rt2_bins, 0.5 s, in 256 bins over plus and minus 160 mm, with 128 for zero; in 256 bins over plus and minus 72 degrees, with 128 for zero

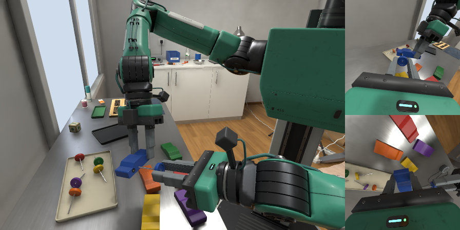R 552 -339 943, 26 26 -93, -8 97 25, 40. L 602 -238 969, 9 -97 -23, -100 -9 0, 29. Camera 861 -51 1238, -77 -49 -41, -55 84 2

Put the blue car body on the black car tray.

0 128 128 128 128 128 128 186 130 127 123 128 128 129 255
